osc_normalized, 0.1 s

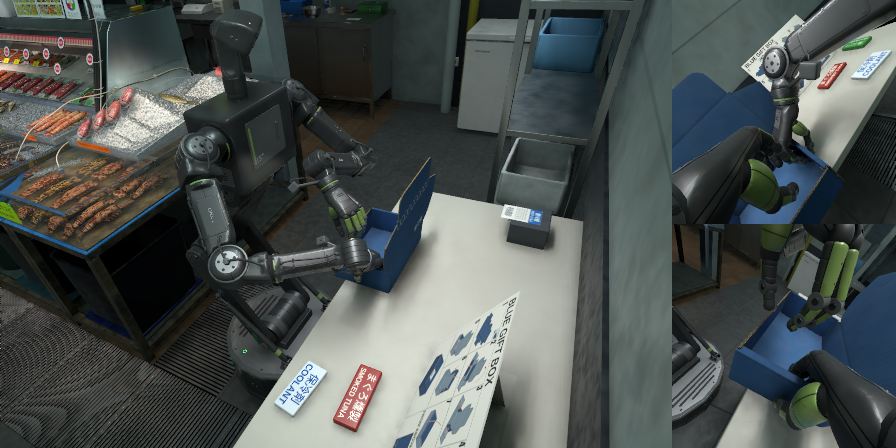R 449 -115 29, -16 1 -99, 2 100 1, 4, tips 15 38 123, 20 57 124, 5 58 123, -13 59 121, -29 59 110. L 385 -67 129, 15 -5 -99, -91 38 -16, 30, tips 15 -25 124, 21 -69 125, 4 -70 125, -13 -70 122, -27 -72 109. Base. Camera 849 -871 870, -42 68 -60, 88 48 -7

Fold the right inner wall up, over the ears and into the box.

[0.000, 0.000, 0.000, 0.000, 0.000, 0.000, 1.00, 0.000, 0.000, 0.000, 0.000, 0.000, 0.000, 0.000, 0.000, 0.000, 0.000, 0.000, 0.000, 0.000, 0.000, 0.000, 0.000, -0.081, -0.017, 0.000, 0.000, 0.000, 0.38, 0.000, 0.000, 0.000, 0.000, 0.000, 0.000, 0.000, 0.000, 0.000, 0.000, 0.000, 0.000, 0.000, 0.000, 0.000, 0.000, 0.000, 0.000]
